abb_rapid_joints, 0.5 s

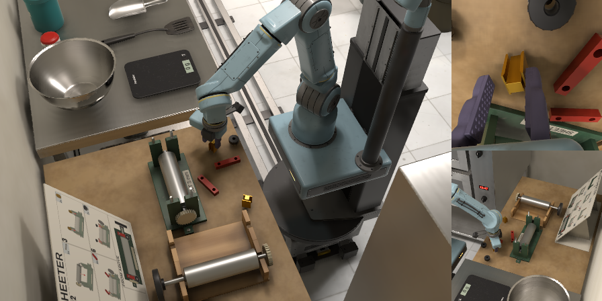R joints -31 11 -16 118 -13 60 -43, 434 109 39, 0 0 -100, -63 78 0, 33. Torso joints 348. Camera 659 1011 1197, -17 -59 -79, -95 30 -2
MoveAbsJ [-30.8,10.8,-16.5,117.9,-12.6,60.4,-42.7], vmax, fine, tool0;
g_MoveTo 33.4;
Set_torso [348.3];

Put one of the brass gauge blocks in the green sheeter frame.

MoveAbsJ [-30.7,10.9,-16.5,117.9,-12.6,60.3,-42.8], vmax, fine, tool0;
g_MoveTo 10.5;
